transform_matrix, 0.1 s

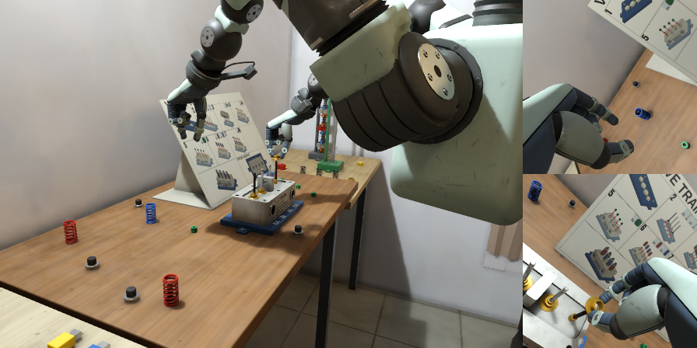R 520 -56 143, -3 10 -99, 95 31 0, 5, tips 13 26 104, 13 50 105, 6 37 57, -8 35 51. L 510 198 217, -1 0 -100, -98 -22 1, 13, tips 12 -21 104, 13 -57 106, 5 -36 62, -8 -33 55. Base. Camera -137 584 350, 72 -64 -27, -66 -75 3
right matrix: -0.309 0.951 -0.033 0.520 0.946 0.311 0.096 -0.056 0.101 -0.001 -0.995 0.143; gripper: 0.005; thumb: 0.013 0.026 0.104; index: 0.013 0.050 0.105; middle: 0.006 0.037 0.057; ring: -0.008 0.035 0.051
left matrix: 0.220 -0.975 -0.005 0.510 -0.975 -0.220 -0.003 0.198 0.002 0.006 -1.000 0.217; gripper: 0.013; thumb: 0.012 -0.021 0.104; index: 0.013 -0.057 0.106; middle: 0.005 -0.036 0.062; ring: -0.008 -0.033 0.055
base: 0.000 0.000 0.000

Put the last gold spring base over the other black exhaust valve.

right matrix: -0.309 0.951 -0.033 0.522 0.946 0.310 0.097 -0.057 0.102 -0.001 -0.995 0.139; gripper: 0.000; thumb: 0.013 0.029 0.103; index: 0.013 0.047 0.104
left matrix: 0.220 -0.975 -0.005 0.510 -0.975 -0.220 -0.003 0.199 0.002 0.006 -1.000 0.217; thumb: 0.013 -0.021 0.104; ring: -0.008 -0.034 0.055
